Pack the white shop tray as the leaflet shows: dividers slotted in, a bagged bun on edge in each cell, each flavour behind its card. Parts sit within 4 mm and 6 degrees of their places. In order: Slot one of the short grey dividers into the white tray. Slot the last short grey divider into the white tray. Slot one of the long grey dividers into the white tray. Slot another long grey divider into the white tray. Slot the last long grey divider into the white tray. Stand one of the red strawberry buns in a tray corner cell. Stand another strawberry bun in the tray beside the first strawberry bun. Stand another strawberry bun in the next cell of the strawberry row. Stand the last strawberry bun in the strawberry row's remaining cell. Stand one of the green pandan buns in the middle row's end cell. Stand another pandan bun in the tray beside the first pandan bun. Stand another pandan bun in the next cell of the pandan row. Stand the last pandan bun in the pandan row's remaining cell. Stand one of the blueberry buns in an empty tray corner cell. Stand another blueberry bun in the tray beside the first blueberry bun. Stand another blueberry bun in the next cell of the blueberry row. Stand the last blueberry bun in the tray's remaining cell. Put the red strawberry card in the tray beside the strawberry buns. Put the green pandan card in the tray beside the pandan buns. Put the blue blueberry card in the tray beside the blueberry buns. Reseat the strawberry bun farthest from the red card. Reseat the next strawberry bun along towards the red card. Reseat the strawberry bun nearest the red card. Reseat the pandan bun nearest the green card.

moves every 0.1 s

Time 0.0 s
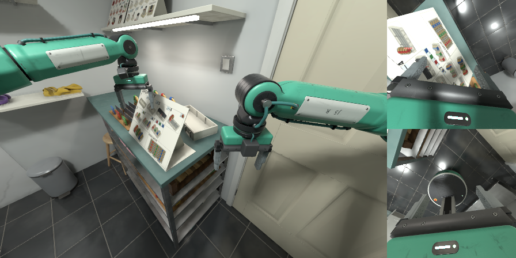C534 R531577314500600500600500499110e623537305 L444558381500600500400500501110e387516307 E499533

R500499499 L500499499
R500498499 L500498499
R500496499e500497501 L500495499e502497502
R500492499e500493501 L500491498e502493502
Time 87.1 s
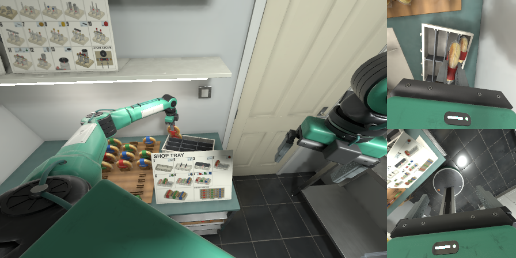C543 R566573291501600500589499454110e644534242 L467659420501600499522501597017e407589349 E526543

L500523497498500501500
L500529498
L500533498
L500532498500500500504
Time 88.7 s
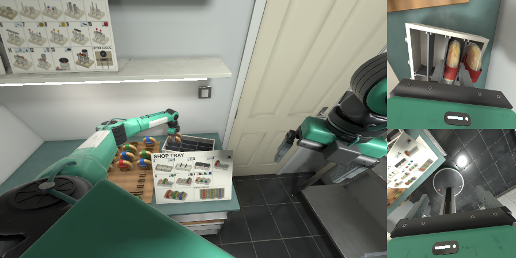C543 R566574291501600500589499454110e644534242 L467683419500600497522503597032e414599349 E526543

L500487500
L500476500
L497470498
L493468496
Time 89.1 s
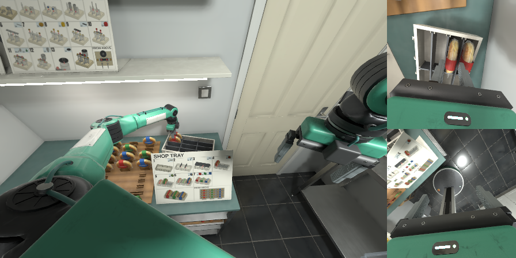C543 R566574291501600500589499454110e644534241 L466673419500600497522503597032e411595349 E526543

L480469492500499500500
L468471487500497500500
L457476483500497500500
L452481481500497500500
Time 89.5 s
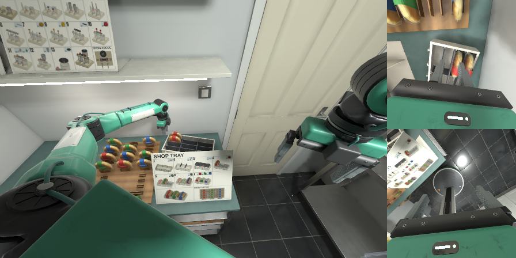C543 R566574291501600500589499454110e644534241 L451662414500600498519502598032e396589344 E526543

L450486481500496500500
L449489481500496500504e464482478
L449491481500497500500e466480477
L450492480500497500507
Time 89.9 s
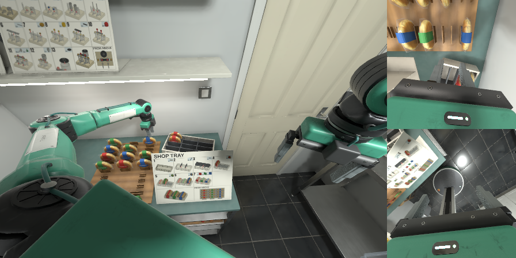C543 R567574291501600500589499454110e644534242 L429658407500600498514502599039e379581334 E526543

L450493480500496500500
L450494480500496500503
L448495480500496500500
L449497481501496500500
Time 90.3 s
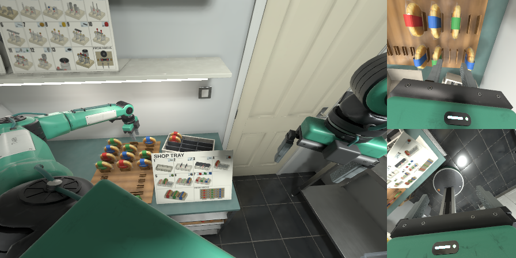C543 R567574291501600500589499454110e645534242 L406657399500600499507501600042e366572323 E526543

L449498481501497500500
L450499480500497500500
L449500480500496500500
L449502480500496500503
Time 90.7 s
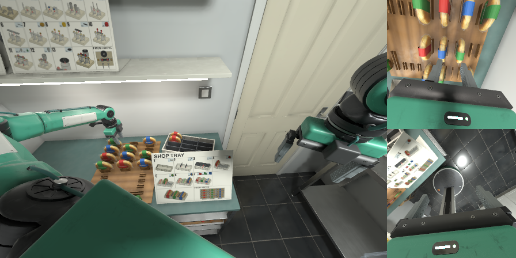C543 R567574292501600500589499454110e645534242 L383657392501600499502501600042e358563312 E526543

L450504480500496500500
L451507481501497500500
L454513482501497500500
L461518484500497500500
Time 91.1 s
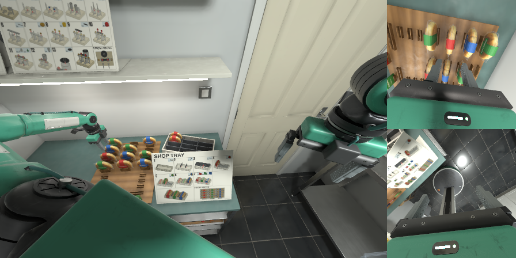C543 R567574292501600500589499454110e645534242 L362662385501600500497500600045e355556307 E526543

L474519489500498501500
L487518494
L496510497
hold
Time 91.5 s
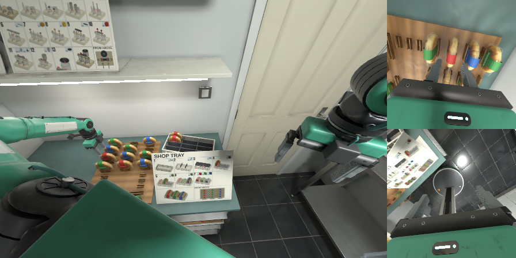C543 R567574292501600500589499454110e645534241 L357669383500600500496500600045e356558307 E526543

hold
hold
L501509499501500500497
L501521500501499500495
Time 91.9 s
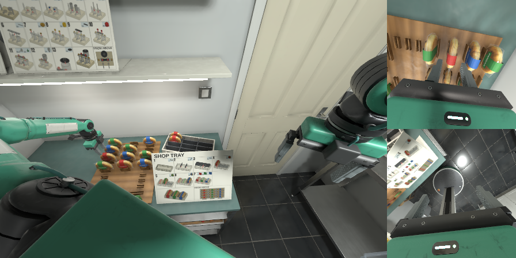C543 R567574292501600500589499454110e645534242 L357672383500600501496499600040e356559308 E526543

L501526500
L500526499
L500523498
L501518498
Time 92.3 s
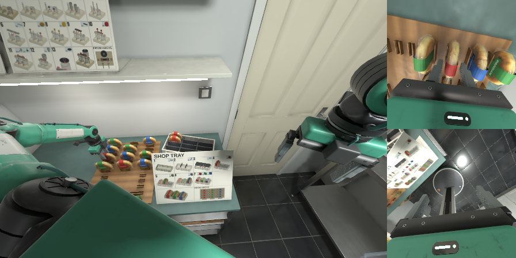C543 R567574292501600500589499454110e645534242 L357683383500600500495500600040e358565312 E526543

L501509498
hold
hold
L500498499501500500475
hold
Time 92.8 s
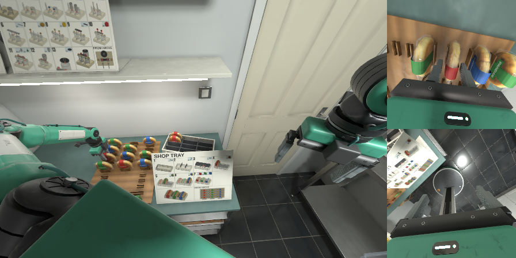C543 R567574292501600500589499454110e645534242 L357685383500600501495499600040e359567313 E526543

hold
hold
L501497499
L501488499
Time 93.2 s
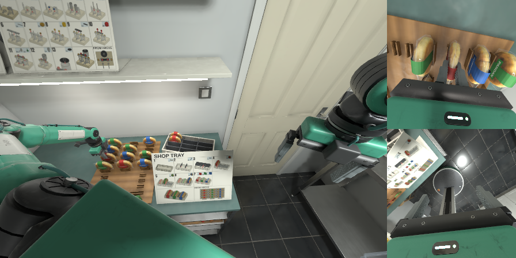C543 R567574292501600500589499454110e645534242 L357684383500600501495499600016e359567313 E526543

L501477498
L501468498
L504464499500501500500
L514461502
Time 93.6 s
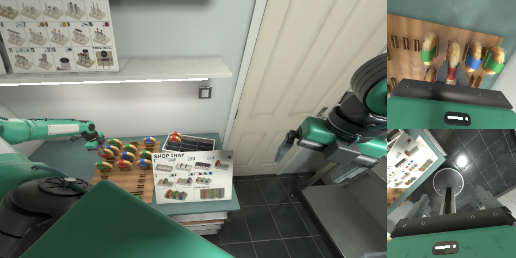C543 R567574291501600500589499454110e645534242 L358671384500600502496498600016e356559309 E526543

L526461505499502499500
L537465509499503499500
L544471511500503500500
L549477512500503500500
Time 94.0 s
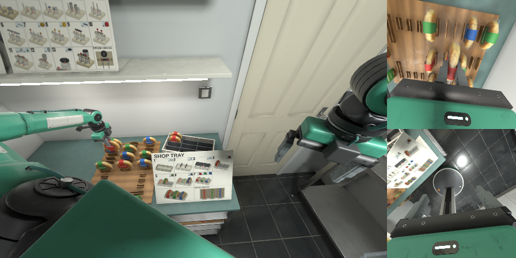C543 R567574292501600500589499454110e645534242 L375657388500600501500499600016e355556307 E526543

L551481512500504500500
L553485512500504500500
L553488513500504500500
L553490513500504500500
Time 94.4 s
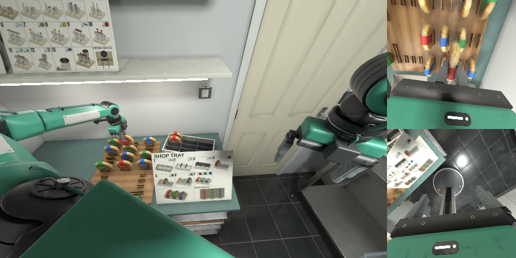C543 R567574292501600500589499454110e645534242 L398651393500600501506499600016e358562312 E526543

L553491513500503500500e516521525
L554492513500503500500
L554491514500504499500
L553494513500504499500
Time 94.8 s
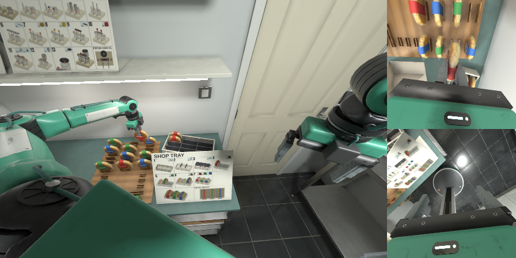C543 R567574291501600500589499454110e645534242 L421647399501600500511499599016e366571323 E526543

L553495513500504500500
L553496513500504500500
L555498513500504500500
L554501514500504500500e538516530
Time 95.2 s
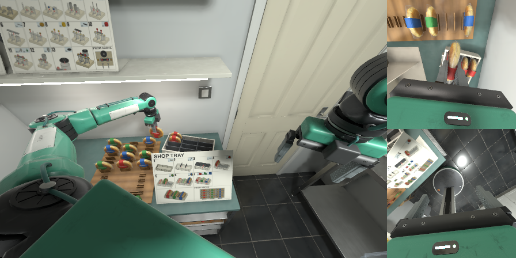C543 R567574291501600500589499454110e644534242 L445647405501600500517500599016e379580335 E526543

L552505513500504500500
L546512511501503500500
L538519508501502500500
L524520505500502500500
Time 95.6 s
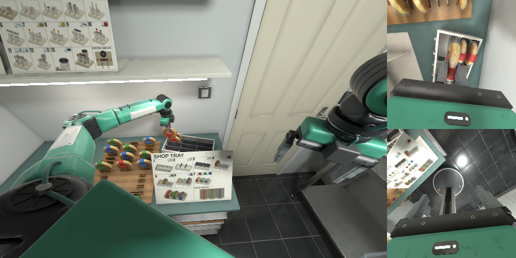C543 R566574291501600500589499454110e644534242 L463653410500600500521500598016e394586344 E526543

L512518502
L503511500
hold
hold
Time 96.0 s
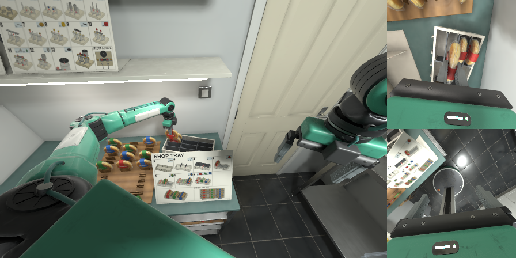C543 R566574291501600500589499454110e644534242 L465658410500600500522500598016e398589345 E526543

hold
hold
hold
hold
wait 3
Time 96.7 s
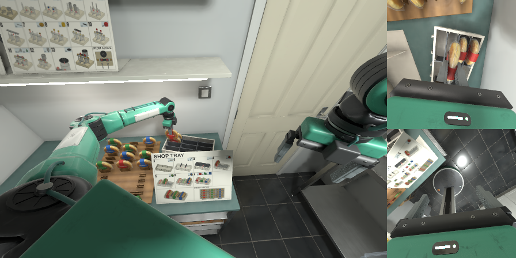C543 R566574291501600500589499454110e644534242 L465658410501600500522500598016e398589345 E526543

hold
hold
hold
hold
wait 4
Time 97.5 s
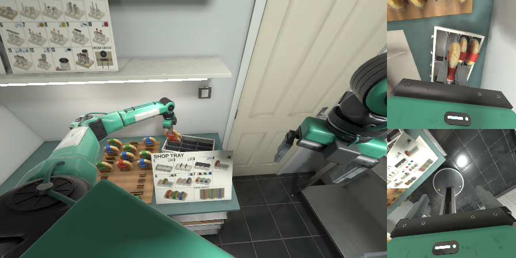C543 R566574291501600500589499454110e644534242 L465658410500600500522500598016e398589345 E526543

hold
hold
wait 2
L500506496499500500500
L500515495498500500500
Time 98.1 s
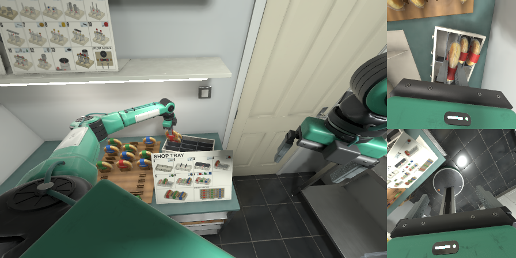C543 R566574291501600500589499454110e644534242 L465659410501600499522501598016e398590345 E526543

L500524496498500500500
L501530497
L501533498
L500532498500500500505e511512501
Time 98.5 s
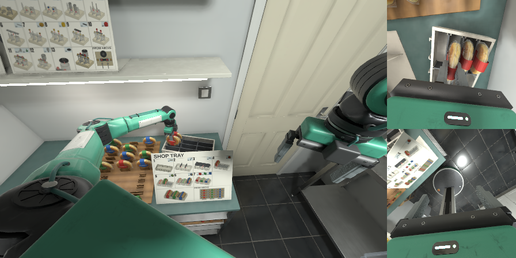C543 R566574291501600500589499454110e644534242 L465674409501600497522503597016e401595344 E526543

L500527498e510509501
L500520499
L500514499
L501509498
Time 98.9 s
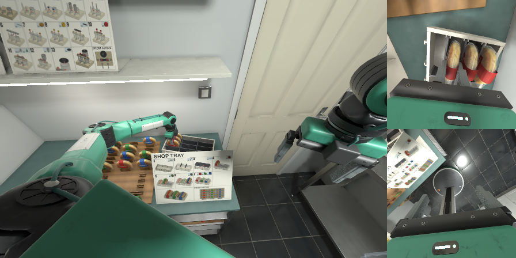C543 R566574291501600500589499454110e644534242 L465683409501600497522503598022e404598344 E526543

hold
L500500499
hold
L500499499501500500510
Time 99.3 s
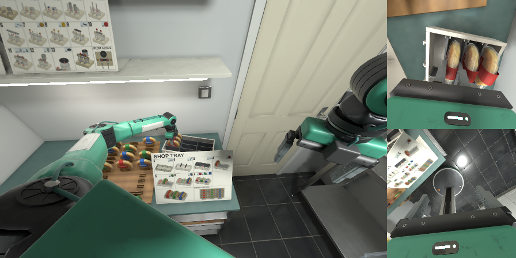C543 R566574291501600500589499454110e644534242 L465683409501600497522503598024e405599344 E526543

hold
L500498498500500500500
hold
L500497499
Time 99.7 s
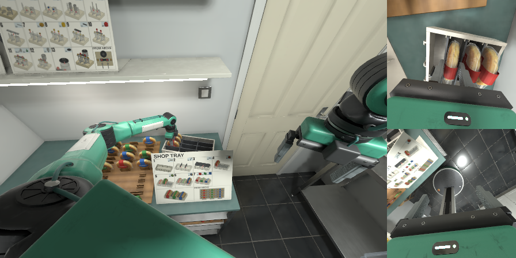C543 R566574291501600500589499454110e644534242 L465683409501600497522503598032e404599344 E526543

L500488499
L500478499
L498471499
L495468496
